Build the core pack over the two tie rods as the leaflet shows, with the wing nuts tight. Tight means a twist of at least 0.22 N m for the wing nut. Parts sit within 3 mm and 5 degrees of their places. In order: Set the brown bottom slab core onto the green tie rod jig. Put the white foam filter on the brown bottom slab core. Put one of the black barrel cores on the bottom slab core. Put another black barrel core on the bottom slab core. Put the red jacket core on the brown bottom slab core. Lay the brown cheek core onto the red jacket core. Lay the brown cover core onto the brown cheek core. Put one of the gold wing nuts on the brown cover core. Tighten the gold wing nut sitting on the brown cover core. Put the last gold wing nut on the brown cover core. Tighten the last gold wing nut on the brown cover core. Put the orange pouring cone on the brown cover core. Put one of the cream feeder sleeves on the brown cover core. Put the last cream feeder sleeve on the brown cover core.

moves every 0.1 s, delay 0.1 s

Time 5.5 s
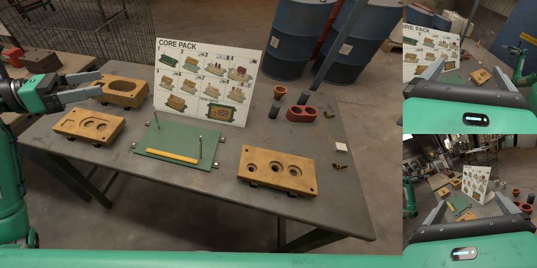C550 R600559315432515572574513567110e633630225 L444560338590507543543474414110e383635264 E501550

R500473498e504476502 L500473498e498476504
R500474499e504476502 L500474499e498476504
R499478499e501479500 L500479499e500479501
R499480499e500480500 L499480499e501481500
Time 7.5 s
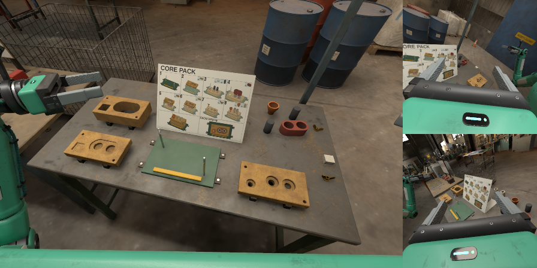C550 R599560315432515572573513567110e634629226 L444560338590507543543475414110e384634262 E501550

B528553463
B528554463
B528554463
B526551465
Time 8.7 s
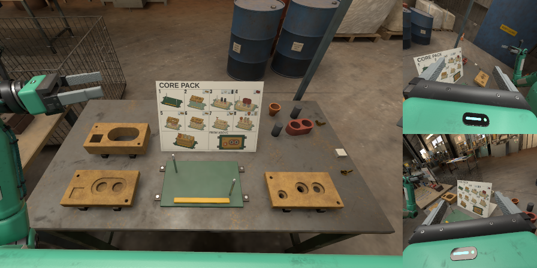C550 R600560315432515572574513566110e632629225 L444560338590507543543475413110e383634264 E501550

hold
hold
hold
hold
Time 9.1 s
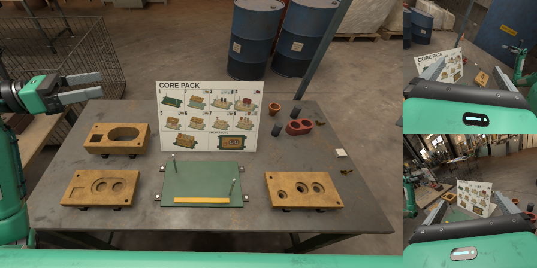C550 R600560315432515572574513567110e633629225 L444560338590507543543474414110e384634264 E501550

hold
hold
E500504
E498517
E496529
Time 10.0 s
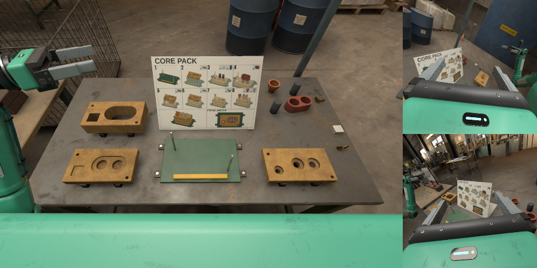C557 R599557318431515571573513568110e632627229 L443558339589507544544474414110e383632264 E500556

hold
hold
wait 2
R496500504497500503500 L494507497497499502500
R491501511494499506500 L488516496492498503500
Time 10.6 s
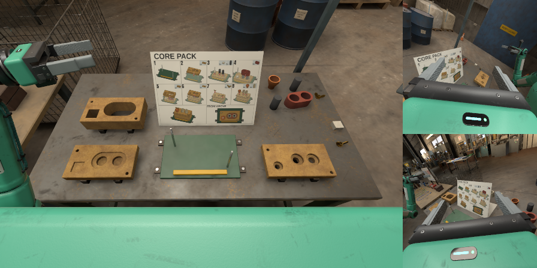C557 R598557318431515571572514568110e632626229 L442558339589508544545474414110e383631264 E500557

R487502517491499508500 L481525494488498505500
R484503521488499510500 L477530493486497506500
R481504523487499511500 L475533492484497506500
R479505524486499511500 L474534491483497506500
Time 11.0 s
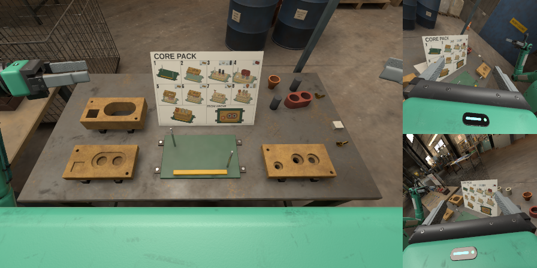C557 R593559327428516567568534565110e637623232 L434570337586523545551462422110e377630255 E500557

R476506523486498510500 L474534491484497507500e486492477
R472507522486497510500 L475534492484497507500e488492480
R468508522485497510500 L475534492483496506500e487490480
R464509521485497509500 L475533491483496506500e487489481
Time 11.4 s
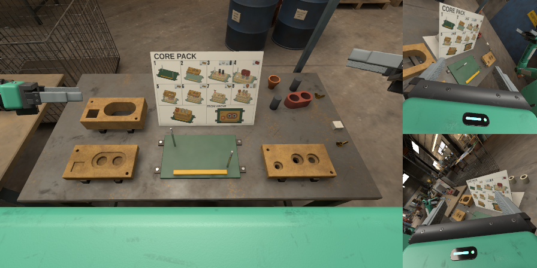C557 R583561337423518561559555558110e642616239 L424584334582540542557451435110e371626244 E500557

R459510520484497508500e507485531 L474534490483497506500
R456511519484496507500e501489537 L474534490483497506500
R454512518485496506500e495494540 L474533490483496505500
R453512516485496505500e489499542 L475533490483496505500
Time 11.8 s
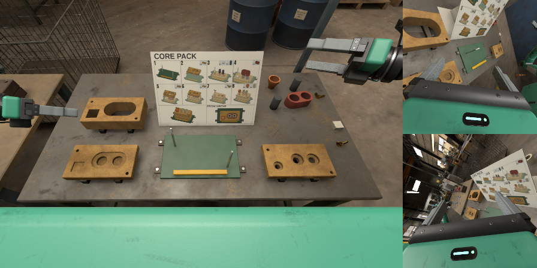C557 R563567348417522551547577544110e645610252 L411600330575558532566440455110e366622236 E500557

R451512512485496504500e483503542 L475533489482497505500
R450512508486496503500e478506541 L475533489482497505500
R450512505488495502500 L475532489483497504500
R450512503489495501500 L475531490483497504500
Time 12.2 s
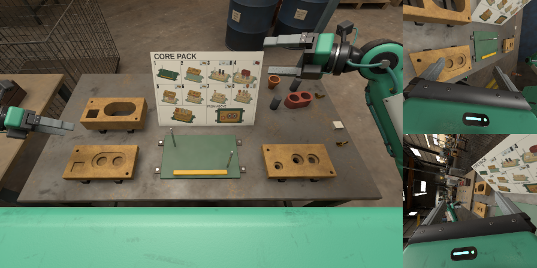C557 R541573353413527540540587528110e639610270 L400616326569570519572435475110e361616231 E500557

R450513501489496499500 L476531490483497504500e488483497
R450513499489496499500 L478529490484497504500e483475496
R450513496490495498500 L482522491488497503500e485477498
R451515495491495497500 L487515493491498502500
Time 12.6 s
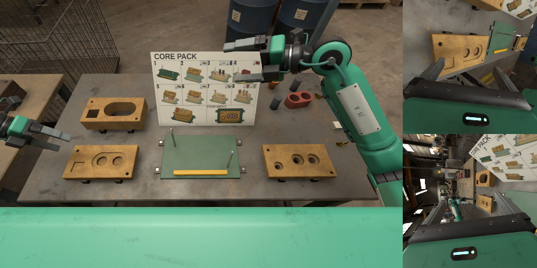C557 R518579354410534529539591516110e626613285 L390629322565576503576435495110e356609228 E500557

R453515493492496497500 L494507496
R454516491492497497500
R454517489492497496500
R455518488493497495500
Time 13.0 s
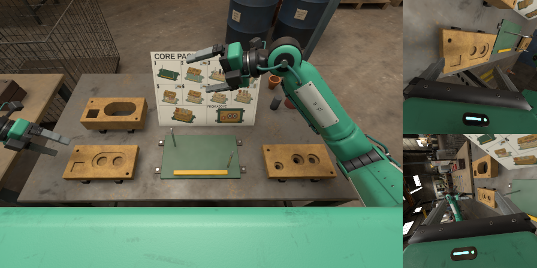C557 R497587351411542518543590506110e612615297 L387632321564577500577436500110e354605228 E500557

R456519486494497494500
R457520484495497494500
R458521482495497494500
R459522481496497493500
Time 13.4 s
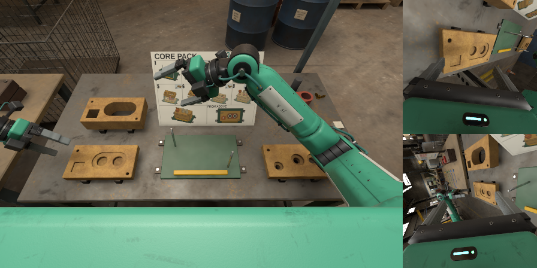C557 R476596345414551509551586500110e597617305 L388632321564577500577436500110e354605228 E500557

R460524481497497493500
R461526481497498493500
R463528479498498492500
R465528478499498492500
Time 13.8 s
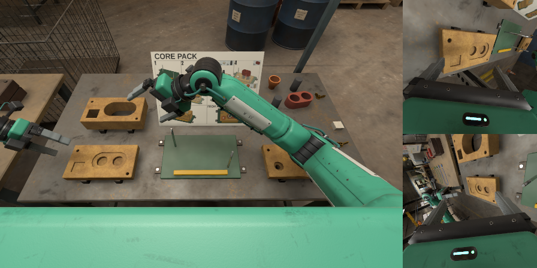C557 R458608337420560503560580498110e582618309 L388632321564577500577436500110e354605228 E500557

R466530477499499492500
R468531477500499491500
R470532477501499491500
R473530479501499492500
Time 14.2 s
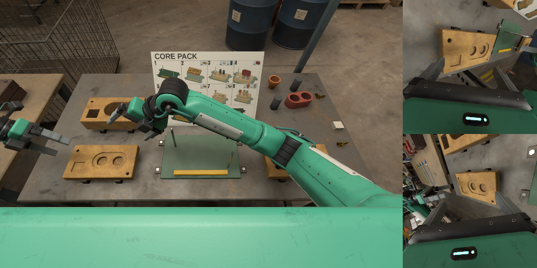C557 R443622327429571500571571499110e567619309 L388632321564577500577436500110e354605228 E500557

R479524482500500494500
R486517487500500495500
R494509493
hold
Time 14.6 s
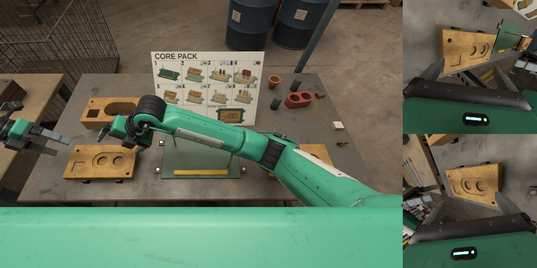C557 R434632321436577500577564500110e557621308 L388632321564577500577436500110e355605228 E500557

hold
hold
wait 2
R501498498 L501499498
L502498498
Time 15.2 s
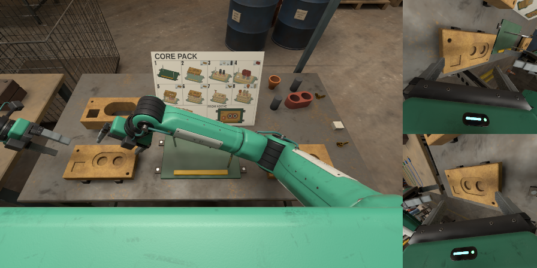C557 R434632321436577500577564500110e557621308 L388632321564577500577436500110e354605228 E500557

R502498498
hold
R501499499
hold
R500505498 L501504498
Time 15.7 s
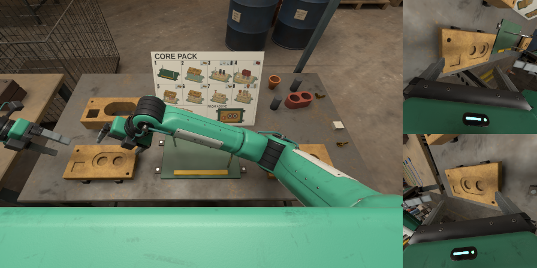C557 R434632321436577500577564500110e557621308 L388632320564577500577436500110e354605228 E500557

R499515497 L503514497500499500500
R498524496500499500500 L504523496
R498527496 L503526495500499500500
R498526497 L504524496
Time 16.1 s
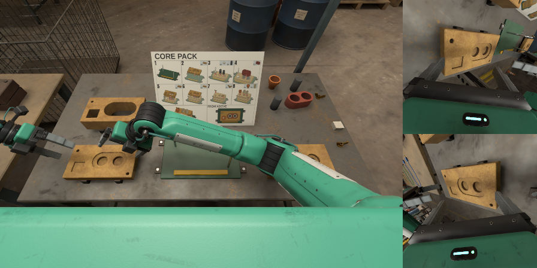C557 R433638320436577500577564500110e557623306 L389638320564576500576436500110e356607227 E500557

R496521497 L506519498
R494513498 L509511499
R491505499 L511504499500499501500
R489500499 L512500499
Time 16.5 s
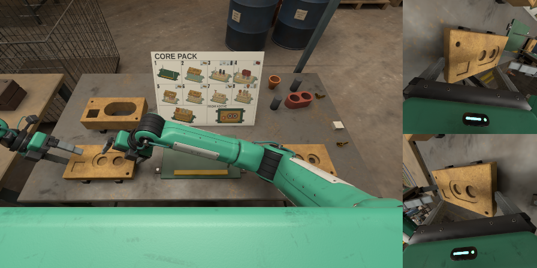C557 R431648319436577499577564501110e556626303 L391647319565576500576435501110e358610225 E500557

R486498498 L516499499
R484497498 L517498499
R484496498 L517497498
L517498498
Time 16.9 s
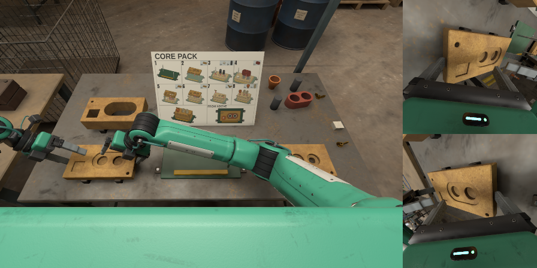C557 R430649320441581499581559500110e553624304 L392647319560580501580440502110e357610226 E500557

hold
hold
R487484496 L518488498e507510502
R490473497 L521477498
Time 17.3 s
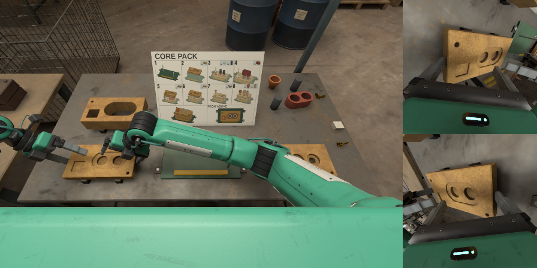C557 R430649320442582499582558500110e552624304 L392647319558581501581442502110e357609225 E500557

R499463497 L530468499
R510459498 L540464500
R518456499 L548461501
R522455500 L552459503
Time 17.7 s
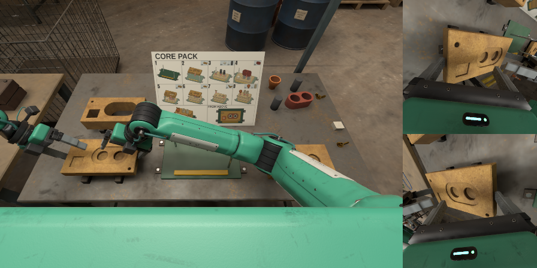C557 R436638320443582499582557501110e556621308 L398636320558582501582442502110e356607227 E500557

R524457500 L554460503
R526459500 L556463503e506511527
R529466500 L560469503501501491500e510515530
R534473501 L564475503e514518533
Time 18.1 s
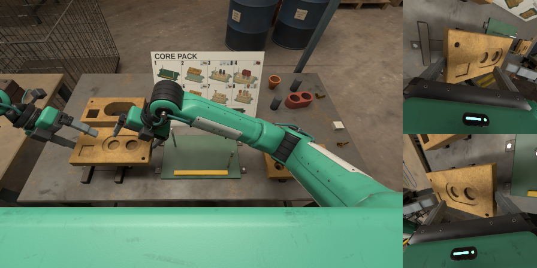C557 R452622322442582500582558500110e568616312 L415620322558582501582442503110e354605237 E500557

R537480501 L567482503e520523535
R538487502 L569488503
R539492502 L569492504
R538494502 L569495504
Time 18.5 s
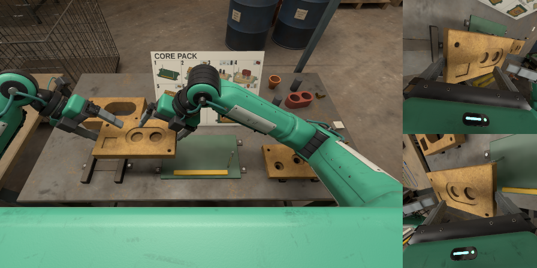C557 R474615324442582500582558500110e587613311 L436613324557582501582443502110e358609253 E500557

R536495501 L567496503
R534495501501500509500 L565496502501501490500e540529531
R533496501 L564496502e542528529
R531496501 L563496502e542524527
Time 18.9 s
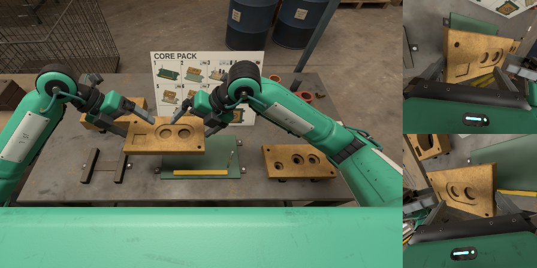C557 R496614327442582500582558500110e607611303 L458613327558582501582442502110e370616270 E500557

R528495500 L559495502e540521523
R524496500 L555496501
R513501499 L545500500
R502504498 L533504499
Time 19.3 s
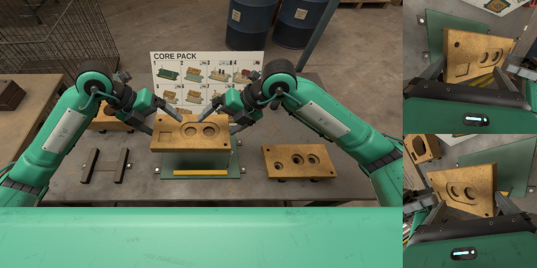C557 R514614329442582500582558500110e623608293 L476614329558582501582442502110e384622282 E500557

R492501496 L523502498
hold
L515496497
hold
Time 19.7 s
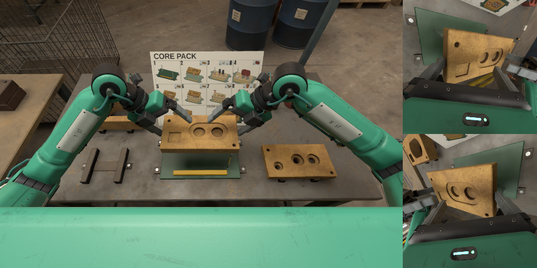C557 R519616329442582500582558500110e627607289 L481616330558582501582442501110e387623284 E500557

R484497496 L516497497
R484501496 L516501496
R484504495501498509500 L515505495501499491500
R483505495 L515505495
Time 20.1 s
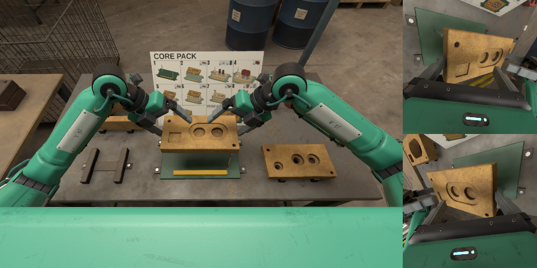C557 R519617329442582500582558500110e627608289 L481617330558582501582442501110e387624283 E500557

R483505495 L515505496
R484504496 L515504497
R484503496 L516503497
L516500497
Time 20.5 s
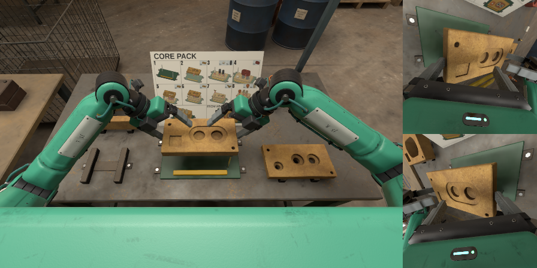C557 R519621329443582500582557501110e627609288 L481621329558582502582442502110e387625281 E500557

R484497495501499510500
L515496497
hold
hold
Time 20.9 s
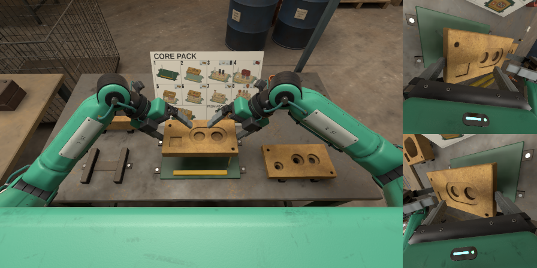C557 R519623329442582501582558501110e628610287 L481622329558582502582442502110e386625280 E500557

R483507496 L515507497
R483519496 L515520497
R484527496 L516528497
R484530496 L516530497
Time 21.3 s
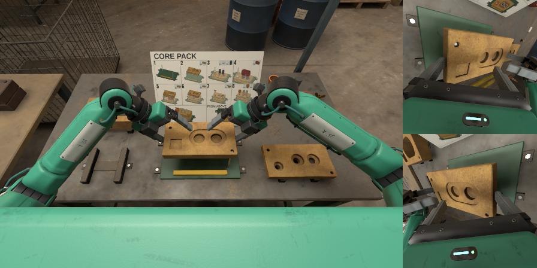C557 R519628329442582501582558501110e628611285 L481627329558582502582442502110e386627277 E500557

R484531496 L516532496
R483531496 L515532497
R483527496 L515528497
R483522496 L515522497
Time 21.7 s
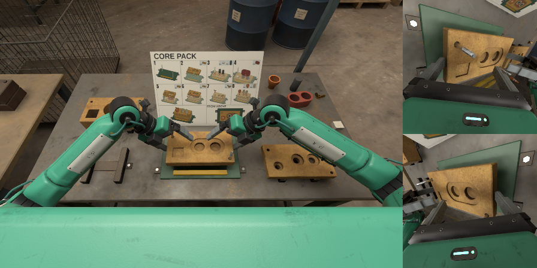C557 R519643329442581501581558502110e628616279 L481643329558581502581442502110e385630269 E500557

R484515496 L516515497e510512486
R484508496 L516509497e510511488
R483502496 L515502497e508509492
hold
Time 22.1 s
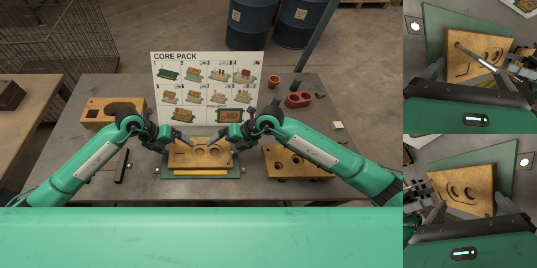C557 R520652329442581501581558502110e627619276 L481651329558581502581442502110e386633265 E500557

hold
L515500497
R484499496 L514500497
R492499496 L506500497
R501497496 L497499497
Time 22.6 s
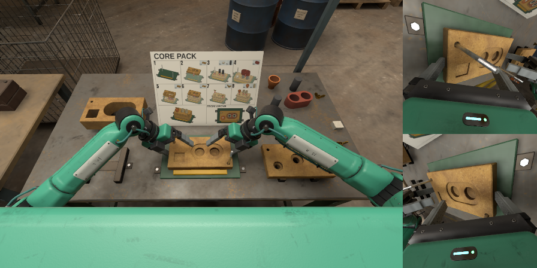C557 R519652330442582501582558502110e627619277 L481651330558581502581442502110e386633266 E500557

R508490497 L489490497
R517481500500500504495 L482480497501500497500
R529483509502501500500 L475477498506499503500
R539491518504501496495 L470480498510499509500
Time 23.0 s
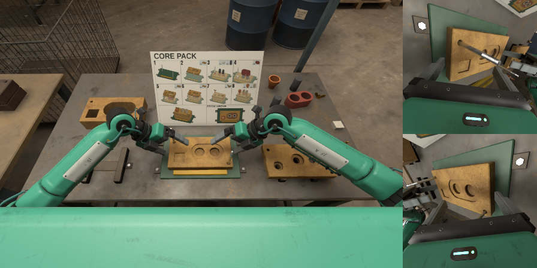C557 R524648329437578501578563502105e632616273 L477647329563578502578437501110e381630262 E500557

R545495523505501494500 L467483498512499512500
R546498524505502493495 L466486500513499512500
R546500524504502492500 L467486502513499512500
R547501524505501492495 L468486504513499513500
